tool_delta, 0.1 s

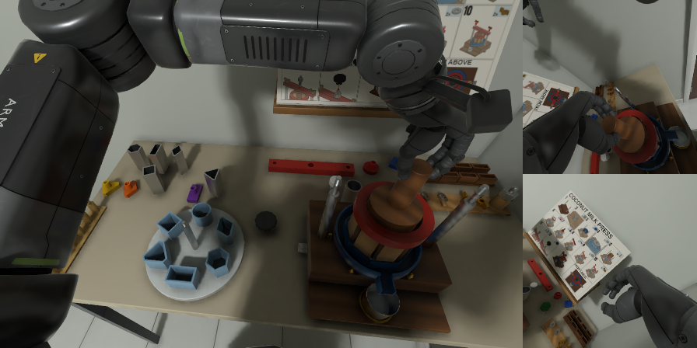R 487 75 347, -8 97 24, -29 -26 92, 12, tips 14 33 124, 24 60 126, 6 61 125, -10 40 66, -21 39 60. L 230 283 257, 1 100 -3, -97 0 -24, 28, tips 14 -26 124, 23 -68 125, 5 -69 125, -10 -43 56, -22 -42 51. Base. Head 18 43. Camera 577, -2 74 67, 100 3 0

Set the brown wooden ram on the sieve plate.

R500500500500500500500t500500500m500500500l500500500 L499501536500500500485t502474491i498514496m500513495r500500500l500500500 B500500500 E500500
